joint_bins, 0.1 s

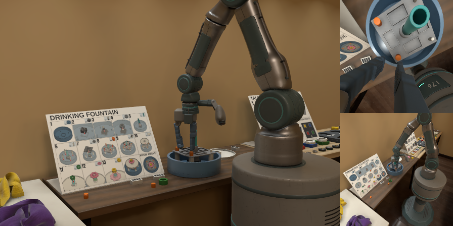R joints -6 17 135 -2 28 -117, 396 33 123, 0 -1 -100, -83 -56 1, 29. Torso joints 180. Base. Camera -618 1073 470, 73 -67 -14, -68 -74 -1

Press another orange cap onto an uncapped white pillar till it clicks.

118 132 126 127 126 152 82 128 128 128 128
